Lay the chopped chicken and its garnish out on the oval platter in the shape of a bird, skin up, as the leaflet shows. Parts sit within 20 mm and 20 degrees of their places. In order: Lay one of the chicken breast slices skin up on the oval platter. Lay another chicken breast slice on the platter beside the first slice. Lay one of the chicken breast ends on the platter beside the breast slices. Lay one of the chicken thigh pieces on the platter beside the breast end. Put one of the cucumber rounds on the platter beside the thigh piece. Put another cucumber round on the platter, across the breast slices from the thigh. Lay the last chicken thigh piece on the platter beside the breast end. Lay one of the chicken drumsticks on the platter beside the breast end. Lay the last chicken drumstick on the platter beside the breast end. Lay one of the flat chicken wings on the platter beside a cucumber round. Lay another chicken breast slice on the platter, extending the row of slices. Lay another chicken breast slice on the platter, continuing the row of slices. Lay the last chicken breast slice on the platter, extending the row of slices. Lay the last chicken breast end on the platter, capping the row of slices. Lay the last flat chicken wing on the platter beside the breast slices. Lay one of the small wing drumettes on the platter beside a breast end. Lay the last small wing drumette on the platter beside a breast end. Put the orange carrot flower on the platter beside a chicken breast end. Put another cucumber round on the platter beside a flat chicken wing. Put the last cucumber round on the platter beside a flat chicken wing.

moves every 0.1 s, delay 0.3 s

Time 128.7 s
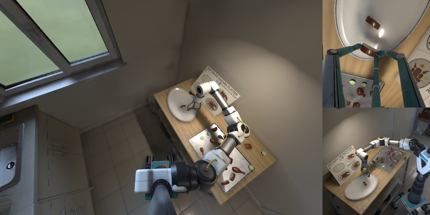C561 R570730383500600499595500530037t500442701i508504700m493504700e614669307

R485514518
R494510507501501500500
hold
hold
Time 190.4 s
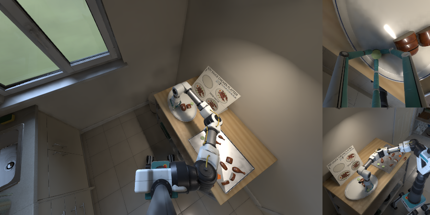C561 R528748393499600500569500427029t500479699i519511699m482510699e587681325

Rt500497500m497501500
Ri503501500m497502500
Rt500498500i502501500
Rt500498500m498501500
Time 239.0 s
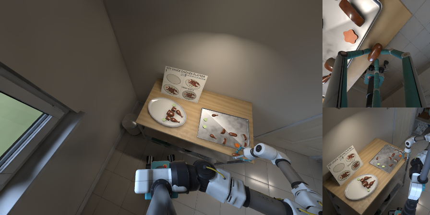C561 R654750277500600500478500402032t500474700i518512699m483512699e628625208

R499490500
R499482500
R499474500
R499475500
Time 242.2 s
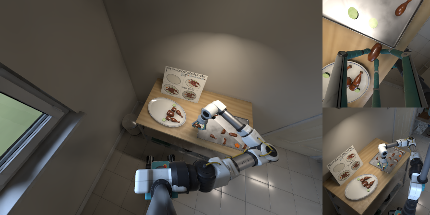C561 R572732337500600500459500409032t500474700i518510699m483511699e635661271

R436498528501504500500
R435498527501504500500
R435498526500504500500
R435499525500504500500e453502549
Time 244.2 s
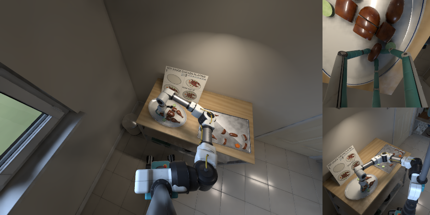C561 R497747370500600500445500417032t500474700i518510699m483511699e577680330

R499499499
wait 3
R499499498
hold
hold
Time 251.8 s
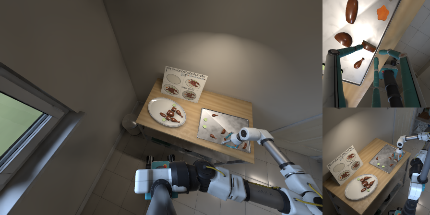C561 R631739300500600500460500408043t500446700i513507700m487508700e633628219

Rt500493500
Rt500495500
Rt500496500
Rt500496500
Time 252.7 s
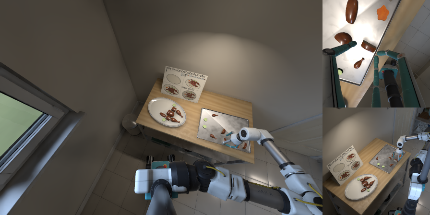C561 R631739300500600500460500408049t500425699i508505699m492505699e633628219

R499522499
R499517499
hold
hold
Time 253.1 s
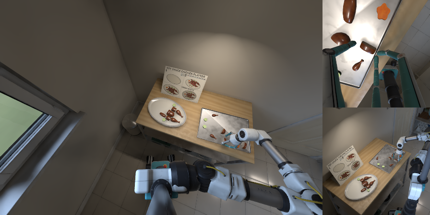C561 R631743300500600500460500408050t500424699i508505699m492505699e634629220

hold
R498499500
hold
Rt500508501
Rt500509501
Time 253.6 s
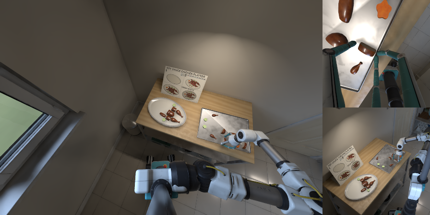C561 R631747300500600500460500408050t500424699i508505699m492505699e634630222

Rt500509501
Rt500509501
Rt500509501
Rt500508500
Rt500507500
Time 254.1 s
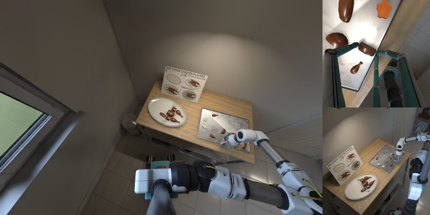C561 R631747300500600500460500408043t500434700i508505699m492505699e634630222

Rt500507500i499498500m501498500
Rt500509500i498497500m501497500
Ri498495500m501495500
Rm502494499
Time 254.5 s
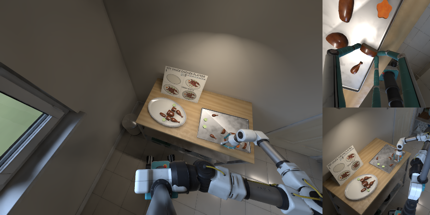C561 R631747300500600500460500408039t500441701i508506700m492506700e634630222

Ri498493499m502493499
Ri498493498m502493498
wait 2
R499493500
R499487500
R499478499e497498491
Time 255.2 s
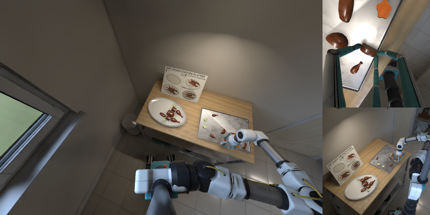C561 R631747300500600500460500408037t500442701i507504700m492504700e634630222

R499473499e497498490
R499478499
R498487499
hold
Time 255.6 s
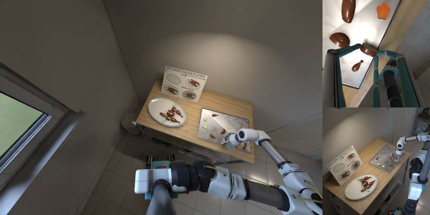C561 R631743300500600500460500408037t500441701i507504700m492504700e634629220

hold
hold
R495488502500501500500
R489479506
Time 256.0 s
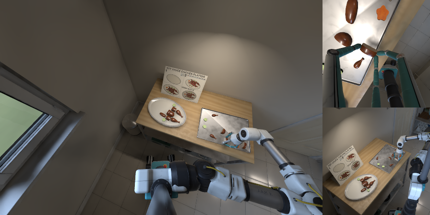C561 R631739300500600500460500408037t500441701i507504700m492504700e633629218

R475475514500502499500
R461478522500503499500
R450486530
R444492534500502500500
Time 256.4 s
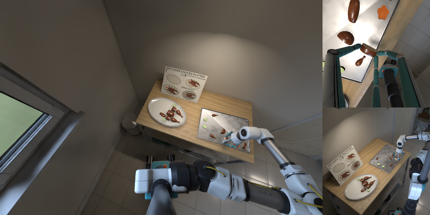C561 R629735301500600500459500409037t500441701i507504700m492504700e633628218

R441497535500502501500e513529546
R440498535500503501500
R440498536
R439498536500502500500
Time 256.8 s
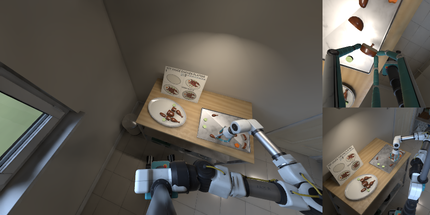C561 R616731309501600500457500410037t500441701i507504700m492504700e636631227

R439499536500502500500
R439499535500503500500
R440499535
R440498534501502500500
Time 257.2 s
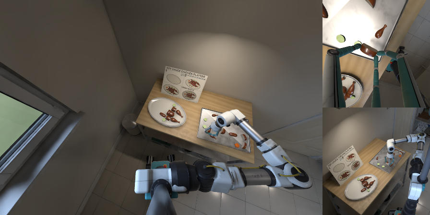C561 R594730323500600500454500411037t500441701i507504700m492504700e639643245

R440498534501502500500
R440498534501503500500
R440498535e469525564
R440499534500502500500
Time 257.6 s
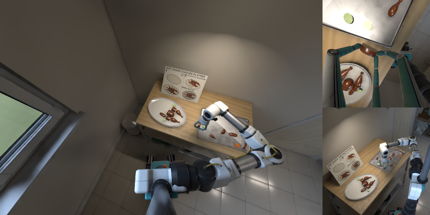C561 R576730333500600500452500412037t500441701i507504700m492504700e636657268

R440499535500502500500
R440499534501502500500
R440499534501502500500
R440499534501503500500
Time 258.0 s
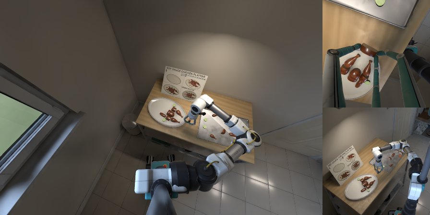C561 R557730345500600500450500414037t500441701i507504700m492504700e626667291

R440498534
R440498535501503500500
R440499534
R441501533501502500500
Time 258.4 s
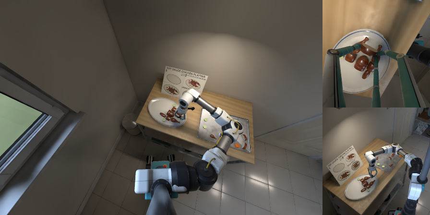C561 R535730358500600500447500415037t500441701i507504700m492504700e611672310

R446504530501502500500
R453508527501502500500
R467512518501502500500
R481513510
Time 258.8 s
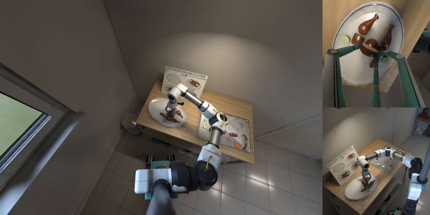C561 R516731369500600500445500417037t500441701i507504700m492504700e593674324

R492509503
R497504500
hold
hold
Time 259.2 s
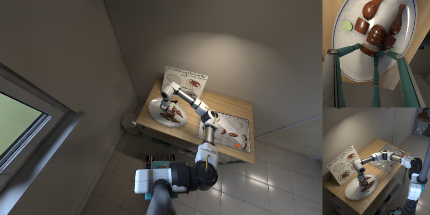C561 R506735376500600500443500418037t500441701i507504700m492504700e581675330

hold
hold
hold
R499499498
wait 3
R500506498
R500514498499500500500
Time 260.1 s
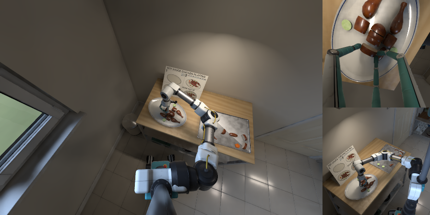C561 R505736376500600500443500418037t500441701i507504700m492504700e581676330

R500521498
R499523499
R499520499
R499516499
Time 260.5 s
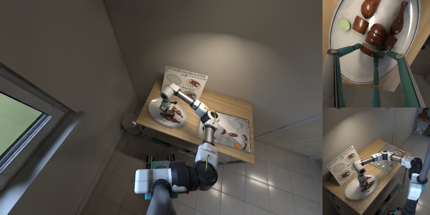C561 R506738375500600500443500418037t500441701i507504700m492504700e581677329

hold
R499503499
hold
hold
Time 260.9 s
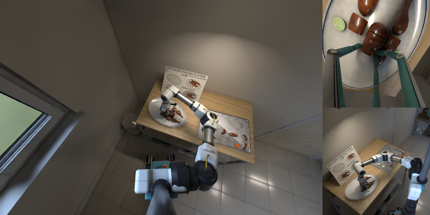C561 R506746375500600499443499418037t500441701i507504700m492504700e580680328

hold
R499499499t500492499i500501499m500501499
Rt500491499i501501499
Rt500491499i502502499
Rt500495500i501501500
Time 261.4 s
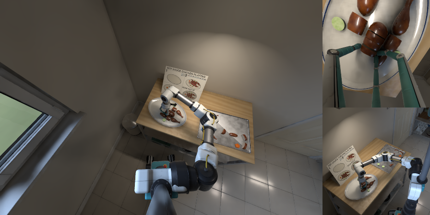C561 R505746375500600499443499418037t500441701i507504700m492504700e580680328

Rt500495500
Rt500495500i499499501m500500501
Rt500495500
hold
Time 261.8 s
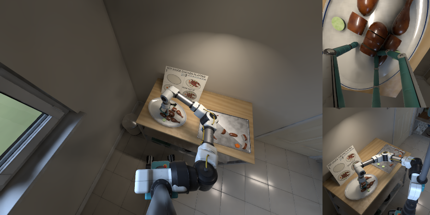C561 R505746375500600499443500418046t500431700i509505699m492505699e580680328

Rt500498500
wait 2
R499487498
R501475496500501500500t500499500
R513465492501507500500
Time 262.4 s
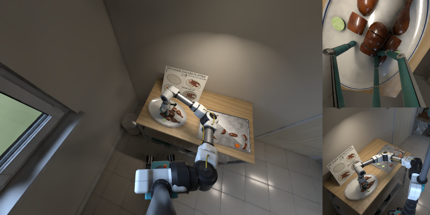C561 R505746375500600499443500418049t500425700i508504700m492505700e580680328

R529464487500515500500
R547472482500521500500
R558483480500524500500
R564492479499525499500
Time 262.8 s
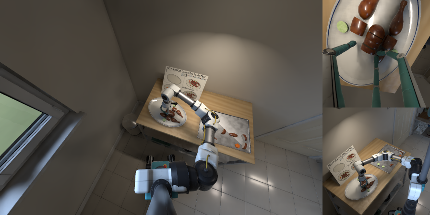C561 R508739374500600500440500420050t500424700i508504700m492505700e582678328

R566496479499526499500
R567498479499526500500
R567499478500526500500
R567499479500526500500
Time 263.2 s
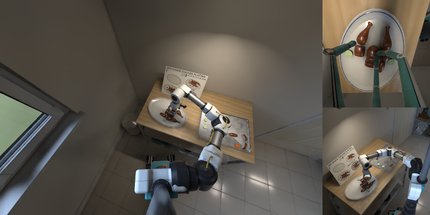C561 R527733368500600500420500440050t500424700i508504700m492505700e597676320

R567498478500526499500
R566498479499526499500
R566498479499526499500
R566499479500526500500
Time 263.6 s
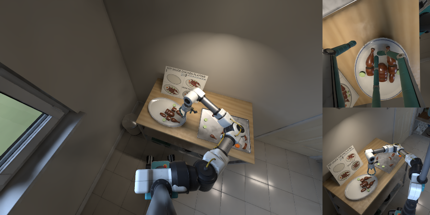C561 R549733361499600500406499466050t500424700i508504700m492505700e614674306

R567499479500526500500
R567498479500526500500
R567498479500526499500
R567498479500526499500
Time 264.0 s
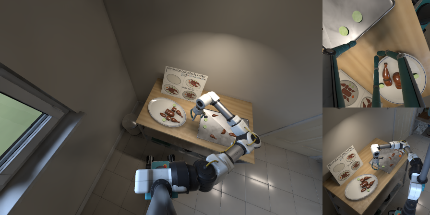C561 R572733355500600500400500496050t500424700i508504700m492505700e627669289

R567498479500526499500
R567498479500526500500
R567498479500526500500
R567498479500526500500
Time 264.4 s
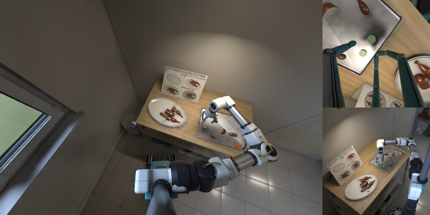C561 R595733348500600500404500527050t500424700i508504700m492505700e635661272

R567498479500526499500
R567498479500526499500
R567498479500526499500
R567498479500526500500e500485480
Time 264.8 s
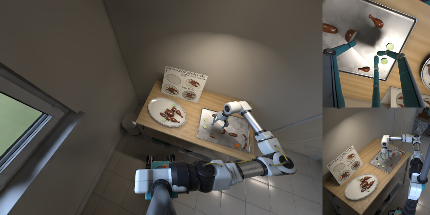C561 R617733342499600500416500554050t500424700i508504700m492505700e639651257

R567498478500527500500e500490483
R567498479500526499500
R567498479500526499500
R567500479500526499500
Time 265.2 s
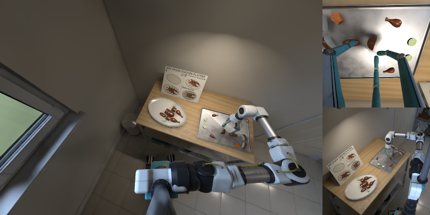C561 R640733335500600500436500577050t500424700i508504700m492505700e639643248

R566501479500526499500
R560504480500526499500
R552508482501525499500
R536512488500518499500
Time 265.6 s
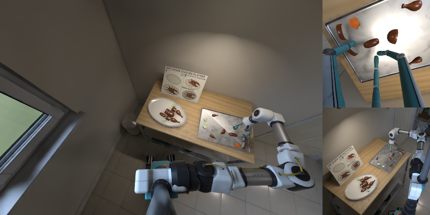C561 R663733329499600499463500593050t500424700i508504700m492505700e639641245

R520514492500510499500
R508510497500504499500
hold
hold
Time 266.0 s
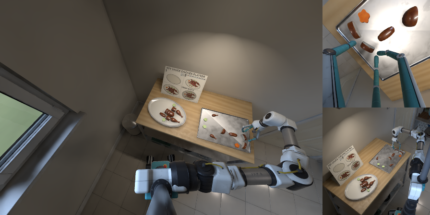C561 R679736324500600500488500599050t500424700i508504700m492505700e639642246

hold
hold
hold
R498498499
hold
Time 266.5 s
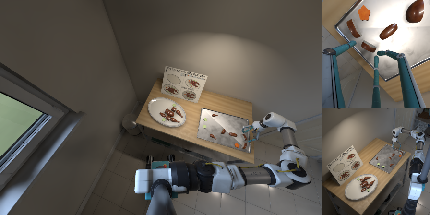C561 R681739324500600500490500599050t500424700i508504700m492505700e639643247

hold
R498505499
R498513499
R498520499
R499522499
R499519499
R498515499
